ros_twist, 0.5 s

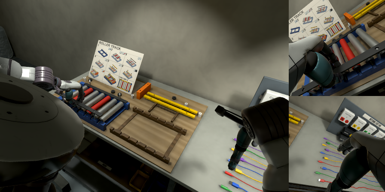R 635 -256 320, 0 0 -100, 100 0 0, 119, tips 21 -14 152, 30 130 154, 6 130 155. L 462 547 126, 9 1 -100, -97 -23 -9, 17, tips 22 -40 152, 30 -78 154, 6 -78 153. Base. Camera 128 -288 795, 59 55 -59, 72 -70 6

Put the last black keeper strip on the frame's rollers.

right_twist: {linear: {x: 0.000, y: 0.000, z: 0.000}, angular: {x: 0.00, y: 0.00, z: 0.00}}
right_gripper: {position: 0.119}
right_thumb: {thumb_x: 0.000, thumb_y: 0.000, thumb_z: 0.000}
right_index: {index_x: 0.000, index_y: 0.000, index_z: 0.000}
right_middle: {middle_x: 0.000, middle_y: 0.000, middle_z: 0.000}
left_twist: {linear: {x: 0.000, y: 0.001, z: -0.031}, angular: {x: 0.00, y: 0.00, z: 0.00}}
left_gripper: {position: 0.002}
left_thumb: {thumb_x: 0.000, thumb_y: 0.000, thumb_z: 0.000}
left_index: {index_x: 0.000, index_y: 0.000, index_z: 0.000}
left_middle: {middle_x: 0.000, middle_y: 0.000, middle_z: 0.000}
cmd_vel: {linear: {x: 0.000, y: 0.000}, angular: {z: 0.000}}
